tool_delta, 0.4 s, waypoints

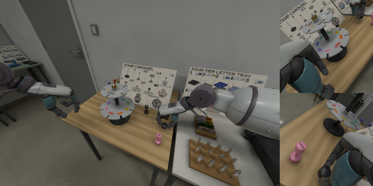R 141 448 332, 0 100 0, -93 0 38, 12, tips 22 36 152, 23 81 154, 9 54 82. L -334 328 314, 4 100 -5, -73 0 -69, 14, tips 22 -34 153, 23 -82 155, 9 -54 93. Base. Head 22 35. Camera 498, 0 57 82, 100 0 0

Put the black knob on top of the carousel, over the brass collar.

R491558420500500488488t503524492i504475492m500501496 L500500500500501499501t500500500i500500500m500500500
